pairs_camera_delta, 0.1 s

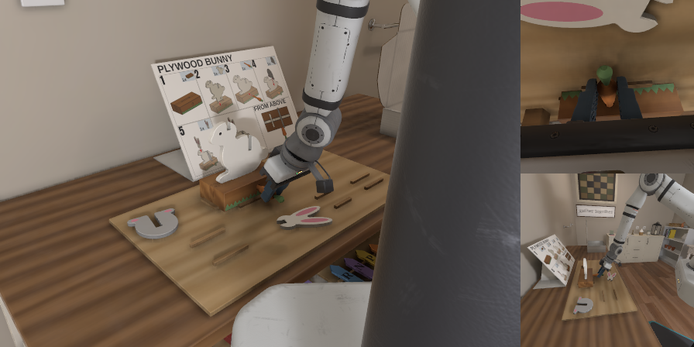R 25 43 890, -35 60 72, -74 30 -61, 22. Camera 473, 1 -89 -45

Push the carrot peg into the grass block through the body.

position x=-4 y=-2 z=+3 grip=-22
